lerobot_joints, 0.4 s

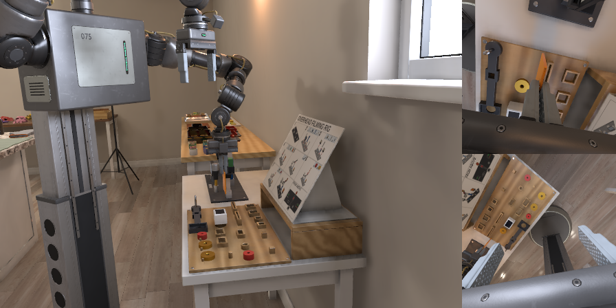R joints 143 -11 -131 99 -30 44 -155, 456 28 508, 0 0 -100, 0 -100 0, 110. L joints 64 66 -106 130 -65 -33 98, 283 379 155, 0 0 -100, 77 64 0, 3. Torso joints 902. Base. Camera 1091 -810 512, -53 82 -20, 84 54 -4
{"right_j1.pos": 142.7, "right_j2.pos": -10.7, "right_j3.pos": -131.0, "right_j4.pos": 99.2, "right_j5.pos": -29.8, "right_j6.pos": 43.7, "right_j7.pos": -155.4, "right_grip.pos": 100, "left_j1.pos": 64.3, "left_j2.pos": 65.6, "left_j3.pos": -105.7, "left_j4.pos": 129.9, "left_j5.pos": -64.6, "left_j6.pos": -32.7, "left_j7.pos": 97.9, "left_grip.pos": 3, "t1.pos": 901.6, "forward.pos": 0.0, "left.pos": 0.0, "turn_left.pos": 0.0}

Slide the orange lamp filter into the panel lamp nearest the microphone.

{"right_j1.pos": 142.7, "right_j2.pos": -10.6, "right_j3.pos": -131.1, "right_j4.pos": 99.3, "right_j5.pos": -29.8, "right_j6.pos": 43.6, "right_j7.pos": -155.4, "right_grip.pos": 100, "left_j1.pos": 59.5, "left_j2.pos": 85.2, "left_j3.pos": -105.7, "left_j4.pos": 134.4, "left_j5.pos": -54.9, "left_j6.pos": -32.1, "left_j7.pos": 78.7, "left_grip.pos": 0, "t1.pos": 901.9, "forward.pos": 0.2, "left.pos": 0.0, "turn_left.pos": 0.0}
